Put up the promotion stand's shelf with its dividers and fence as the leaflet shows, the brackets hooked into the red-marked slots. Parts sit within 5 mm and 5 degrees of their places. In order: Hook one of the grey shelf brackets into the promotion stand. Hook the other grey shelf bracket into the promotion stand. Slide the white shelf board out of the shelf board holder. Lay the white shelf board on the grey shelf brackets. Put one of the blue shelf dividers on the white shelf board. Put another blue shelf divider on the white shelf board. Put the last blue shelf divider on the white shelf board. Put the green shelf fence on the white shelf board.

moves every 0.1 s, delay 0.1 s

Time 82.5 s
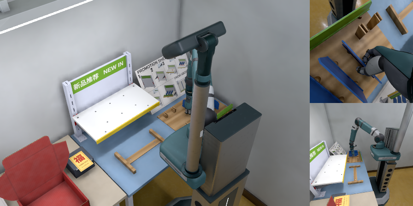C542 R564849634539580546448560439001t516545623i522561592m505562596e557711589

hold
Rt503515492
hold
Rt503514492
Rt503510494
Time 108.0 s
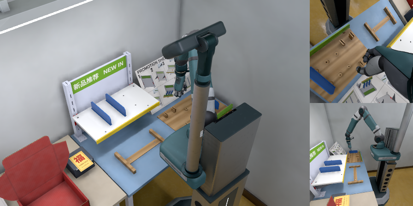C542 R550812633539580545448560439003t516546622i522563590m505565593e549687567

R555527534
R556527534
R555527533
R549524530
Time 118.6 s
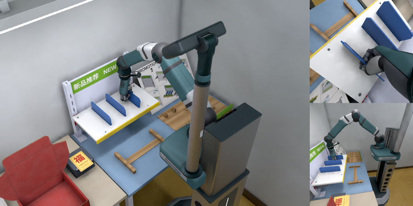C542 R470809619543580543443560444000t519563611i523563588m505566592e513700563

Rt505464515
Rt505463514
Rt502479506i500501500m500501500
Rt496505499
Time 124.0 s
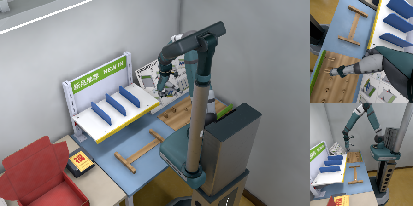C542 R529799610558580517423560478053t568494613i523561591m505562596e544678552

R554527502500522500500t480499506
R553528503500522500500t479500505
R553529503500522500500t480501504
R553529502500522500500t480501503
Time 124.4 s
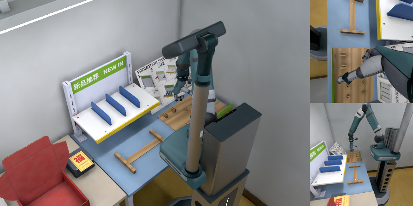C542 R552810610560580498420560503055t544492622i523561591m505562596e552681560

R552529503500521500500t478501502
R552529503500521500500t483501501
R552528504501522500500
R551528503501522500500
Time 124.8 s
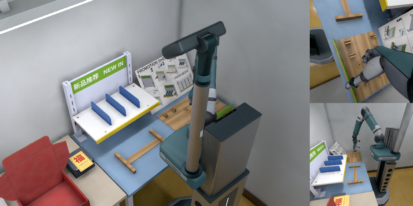C542 R573822610557580479425560527054t519493625i523561591m505562596e563688569

R546526504501519500500
R539522503500516500500
R528516503500512500500
R517510502501507500500
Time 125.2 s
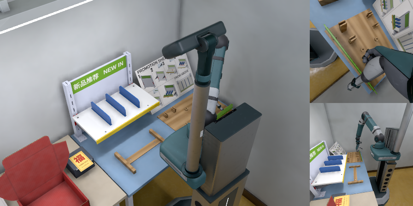C542 R594833611548580463436560548053t515493625i523561591m505562596e578698577

R508505501501503500500
R504502500
R502501500500501500500
hold
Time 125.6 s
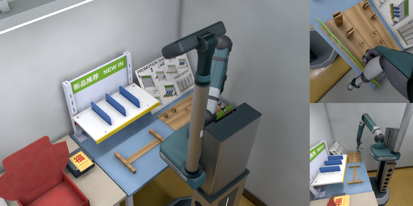C542 R597835611546580461439560551053t515494625i523561591m505562596e579699578

hold
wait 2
Rt499508500
Rt498519501
Rt498533502
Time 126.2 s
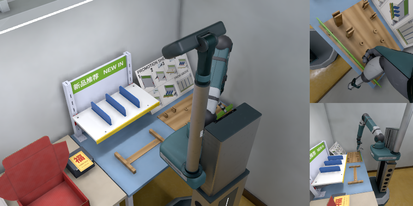C542 R597835611546580461439560552046t514501625i523561591m505562596e579699578

Rt499530502
Rt501524500
hold
Rt501507499
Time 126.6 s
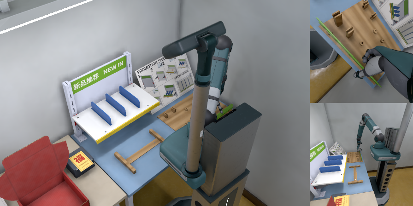C542 R597835611546580461439560552016t513530627i523561591m505562596e579699578

Rt500501500
Rt500501500
Rt500502500
Rt501504499
Rt501505498
R500501500t501505498
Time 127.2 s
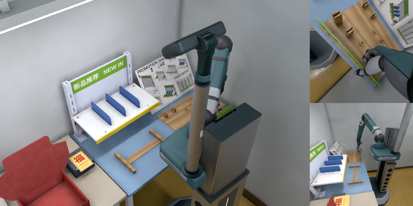C542 R597835611546580461439560552011t514536626i523561591m505562596e579699578

R500506500t501505498
R501514500t501506498
R501524500t501505498
R501530500
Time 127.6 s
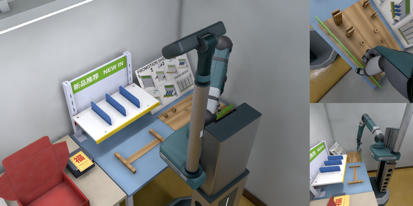C542 R597839611546580461439560552004t516543624i523561591m505562596e580703581

R501529499
R501524499
R501517498
R502512498
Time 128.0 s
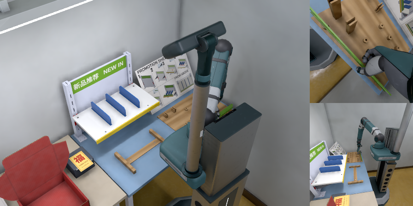C542 R598849611546580461439560552001t516545622i523561591m505562596e582710585

hold
hold
hold
hold
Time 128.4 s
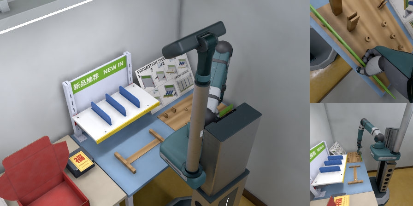C542 R598852610546580461439560552001t516545622i523561591m505562596e583712586

Rt504516492
hold
Rt503514492
Rt502508494
Rt501506496
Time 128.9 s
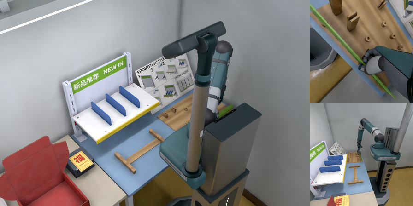C542 R598852610546580461439560552000t519557617i523561591m505563596e583712586

Rt501506496
Rt501507495
hold
hold
Rt501507495
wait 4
R499499501
hold
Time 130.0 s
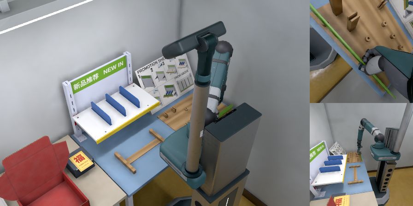C542 R598852610546580461439560552000t519558615i523561591m505563596e583712586

R500498500
R500497500
R500495500
R499492500
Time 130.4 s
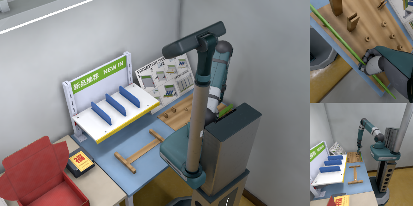C542 R598851610546580461439560552000t519558615i523561591m505563596e583711585

R499489500
R499487500
R500486500
R500490500
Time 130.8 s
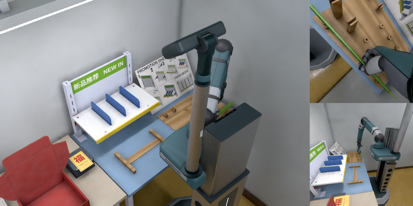C542 R598846610546580461439560552000t519559615i523561591m505563595e582707583

R500494500
R500498500
hold
hold
hold
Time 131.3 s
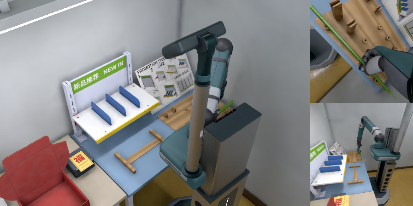C542 R598845610546580461439560552000t519559615i523561591m505563595e582706582

hold
R497491498
R492482495
R481472491
R470467487
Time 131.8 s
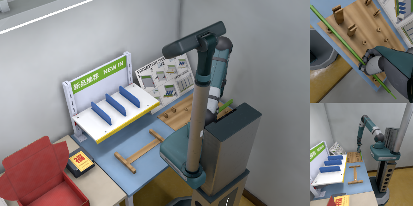C542 R596840609546580461439560552000t519559615i523561591m505563595e580703580

R455469482
R443476478
R437481477
R436482477
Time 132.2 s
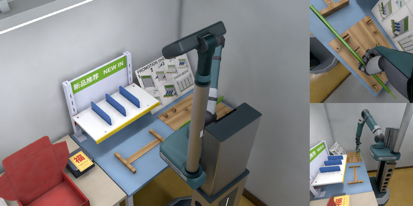C542 R576828601546580462439560552000t519559615i523561591m505563595e569691572

R437482476
R437482476499501500500
R437482477
R436482477498500500500
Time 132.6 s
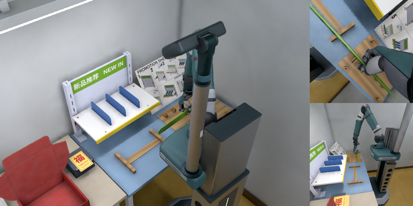C542 R550821591546580461439560552000t519559615i523561591m505563595e554683563

R436482477
R437482476499501500500
R437482477
R437482477500501500500
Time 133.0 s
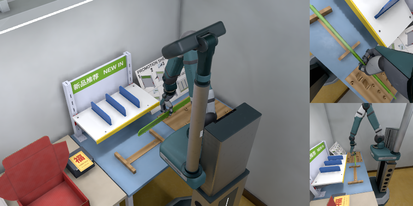C542 R524813581546579460439561551000t519559615i523561591m505563595e542679552

R436482478
R436482479499500499500
R438485485
R442490493
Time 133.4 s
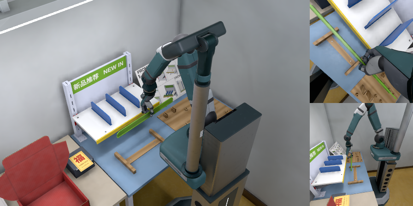C542 R498806572548578460440562550000t519559615i523561591m505563595e533678543

R452497506500501500500
R462503516
R475505519
R484504515
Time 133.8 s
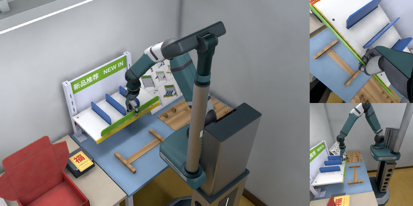C542 R479805574548578460441563550000t519559615i523561591m505563595e523682544

R492502509
R496501504
hold
R499500501
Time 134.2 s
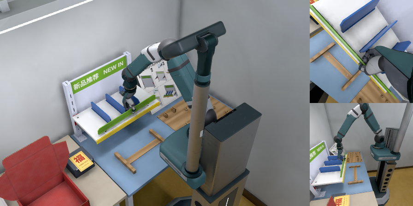C542 R476806578548578460441562551000t519559615i523561591m505563595e520685547

hold
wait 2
R499503500
R497506500
R497509501
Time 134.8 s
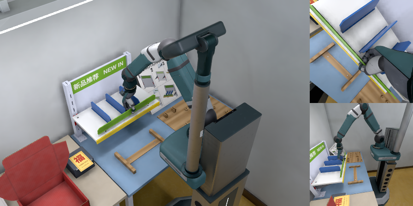C542 R476807578547578460441562551000t519559615i523561591m505563595e519685548

R498509501
R500508500
R501507500
R500505500
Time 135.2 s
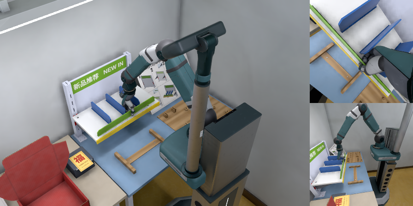C542 R475810578548578460441562551000t519559615i523561591m505563595e517687549

hold
R500501500
Rt501508495
R500501500500500500500t501508494
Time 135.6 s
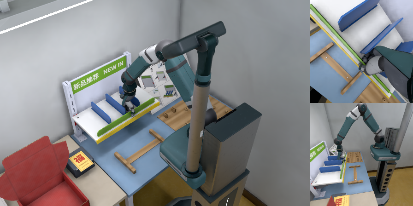C542 R475812578547578460440562551000t519559615i523561591m505563595e517688549

Rt501509494
R500500500
Rt501510493
Rt503493505m500499500
Rt502475511
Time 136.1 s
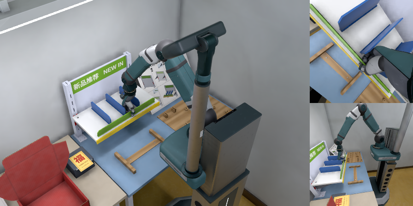C542 R475812578547579460440562551000t519559614i523561591m505563595e517688549

Rt500463512
Rt504468509i500500499m500501500
Rt502494502m500501500
Rt502510498
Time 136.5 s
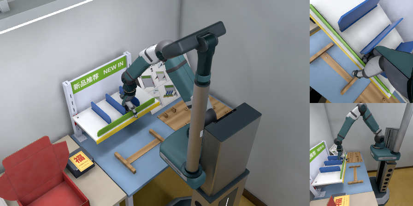C542 R475812578547579460440562551022t522525627i523561591m505563595e517688549

Rt500514497
Rt500509498
Rt500504499
hold
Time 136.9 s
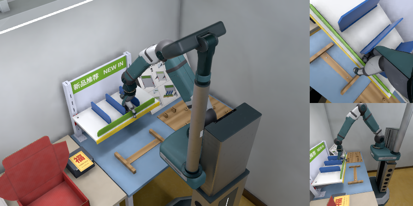C542 R475812578547579460440562551008t523538624i523561590m505563595e517688549

hold
R499493501
R498483502500500500500
R498468502501500501500
R501458499501500502500t498502499
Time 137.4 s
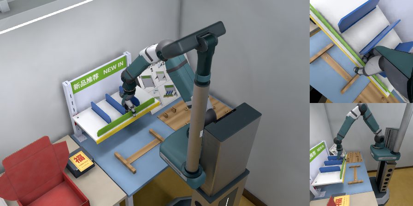C542 R474807578547579460440562551007t523540624i523561590m505563595e520685547

R510454490504500505500t496504499
R518457481506500508500t495504499
R523465475507500509500t496503499
R523474476507500509500t497502499
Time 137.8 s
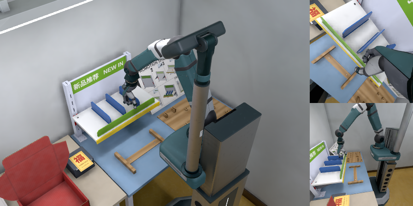C542 R478791575541584465436554554004t519543623i523561590m505563595e531676538

R517484483505500506500
R510491490503500504500
R504496495
R502498498
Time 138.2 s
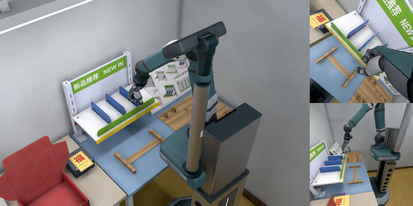C542 R485783567532591472431542558002t517545622i523561590m505563595e547670525

R501499499
hold
hold
hold
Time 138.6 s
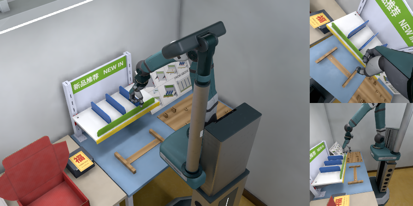C542 R485783567532590472431543558002t517545622i523561590m505563595e547670525

hold
hold
hold
hold
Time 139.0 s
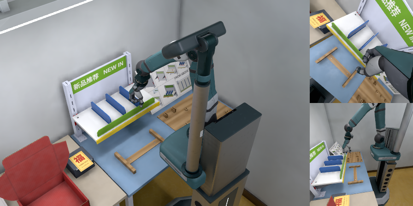C542 R485783567532590472431543558002t517545622i523561590m505563595e547670525

hold
hold
hold
hold
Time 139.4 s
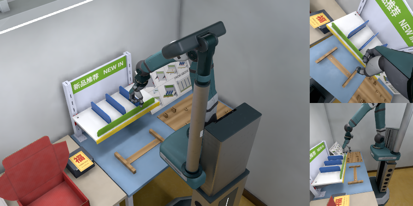C542 R485783567532590472431543558002t517545622i523561590m505563595e547670525

done
